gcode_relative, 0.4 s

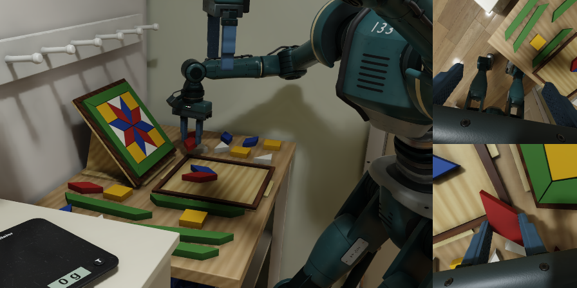R 374 -501 67, 0 0 -100, 78 -62 0, 37. L 415 38 415, 0 0 -100, 0 -100 0, 110. Base. Camera 597 877 567, -20 -92 -35, -98 20 4

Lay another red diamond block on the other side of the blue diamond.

T1 G91 G1 X-42.5 Y92.9 Z-8.3 A0.2 B-0.2 C8.1 S34.2
